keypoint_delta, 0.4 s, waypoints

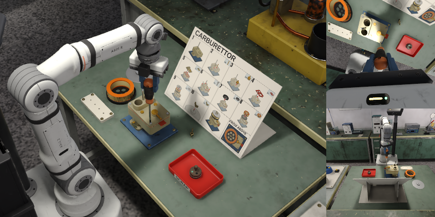R -47 1008 1035, -1 100 -1, 92 0 -40, 32. Base. Camera 1292, 0 73 68, 100 0 0

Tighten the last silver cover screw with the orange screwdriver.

R501500500530499468468499532 B500500500
